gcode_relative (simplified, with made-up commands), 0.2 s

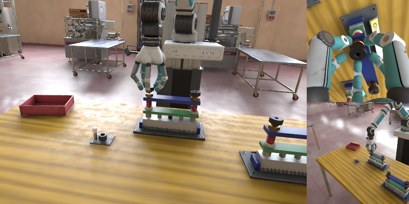R 596 -143 177, 0 0 -100, -26 97 0, 45, tips 0 -30 146, 29 -9 146, 18 25 146, -18 24 146, -29 -10 146. Camera 1343 -81 411, -93 -6 -37, -8 100 4

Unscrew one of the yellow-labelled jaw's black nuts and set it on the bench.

G91 G1 X0.0 Y0.1 Z0.0 A0.0 B0.0 C0.0 S37.3
M100 (thumb) 0.0 2.8 0.0
M100 (index) -3.0 0.8 0.0
M100 (middle) -1.0 -2.0 0.1
M100 (ring) 2.0 -2.9 0.1
M100 (little) 2.9 0.8 0.0
